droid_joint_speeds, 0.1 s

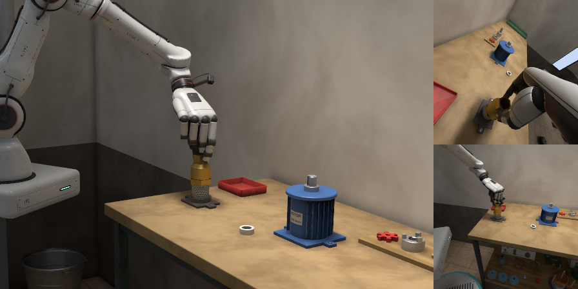R joints -48 16 108 -63 70 87, 516 311 144, 0 -1 -100, 83 -56 1, 20, tips 22 37 177, 21 93 178, 9 64 89, -14 61 79, -31 59 72. Torso joints 498. Base. Camera 1475 -1475 585, -44 87 -20, 89 46 2

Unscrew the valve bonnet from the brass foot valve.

[0.31, -0.47, 0.61, 0.31, -1.63, -1.01, 0.96, 0.000, 0.000, 0.000, 0.000, 0.000, 0.000, 0.000, 0.000, 0.000, 0.000, 0.000, 0.000, 0.000, 0.000, 0.000, 0.000, 0.000, 0.000, 0.00]
